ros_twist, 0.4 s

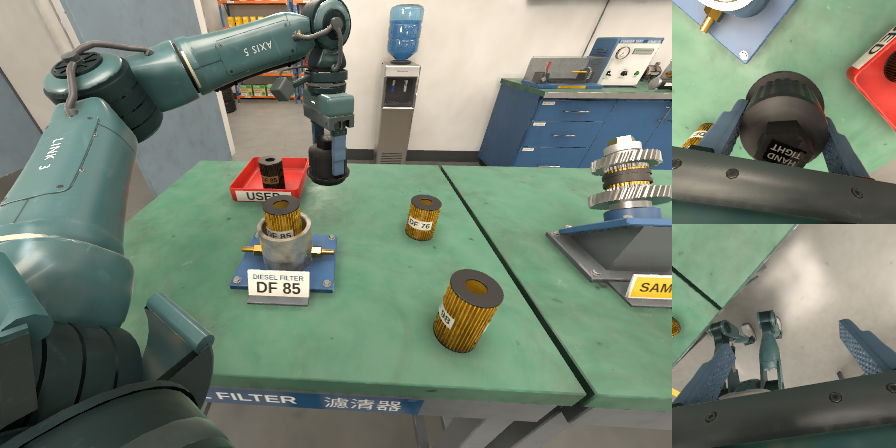R 377 -298 251, 0 0 -100, 0 -100 0, 110. L 493 326 142, 0 0 -100, 50 87 0, 73. Base. Head 34 36. Camera 102 48 339, 67 45 -59, 55 -83 0

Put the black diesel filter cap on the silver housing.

right_twist: {linear: {x: 0.000, y: 0.000, z: 0.000}, angular: {x: 0.00, y: 0.00, z: 0.00}}
right_gripper: {position: 0.110}
left_twist: {linear: {x: -0.119, y: -0.011, z: 0.074}, angular: {x: 0.00, y: 0.02, z: 1.84}}
left_gripper: {position: 0.063}
cmd_vel: {linear: {x: 0.000, y: 0.000}, angular: {z: 0.000}}
head: {pan: 0.00, tilt: 0.00}
